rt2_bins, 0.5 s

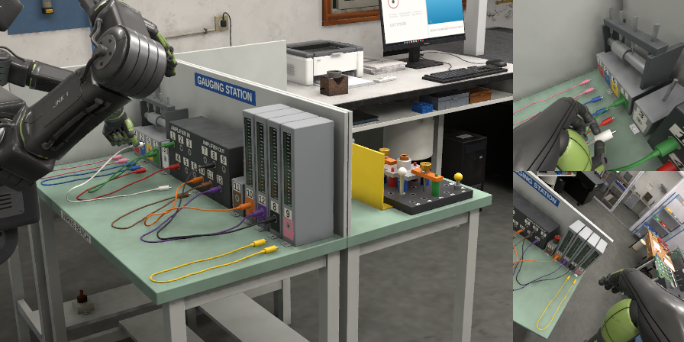R 301 -165 441, 0 0 -100, 100 0 0, 96, tips 15 -12 123, 21 106 124, 4 106 125, -13 107 122, -28 104 102. L 546 473 98, 40 -16 -90, -8 -99 15, 3, tips 17 -34 106, 18 -57 108, 6 -45 63, -10 -43 56, -22 -42 51. Base. Camera -256 -1504 710, 49 81 -31, 85 -53 -3

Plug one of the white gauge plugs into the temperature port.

0 129 128 128 128 128 128 0 128 128 128 128 128 128 128 128 128 128 128 128 128 128 128 164 137 85 120 132 129 255 128 123 125 129 133 125 128 128 128 128 128 128 128 128 128 128 128 128
